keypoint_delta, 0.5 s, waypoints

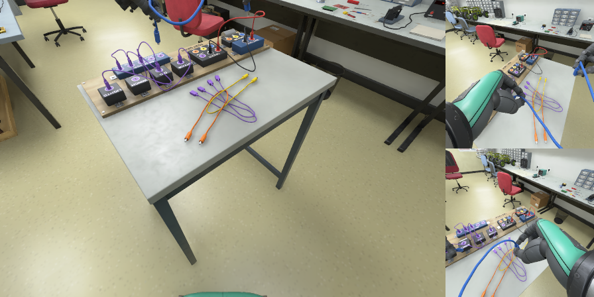R 50 106 471, -54 83 16, 24 -3 97, 0, tips 14 36 124, 16 58 125, 7 45 63, -10 43 56, -22 42 51. L -131 133 452, 55 83 1, 1 1 -100, 0, tips 15 -42 123, 19 -51 124, 6 -45 63, -10 -43 56, -22 -42 51. Base. Head 0 40. Camera 401, 0 77 64, 100 0 0

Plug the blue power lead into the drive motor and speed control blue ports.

R507517498498498504496499495t502508498i501493498m500500500r500500500l500500500 L503494501500500501500500501t500497502i498503500m500501511r500503510l501503509 B500500500 E501500
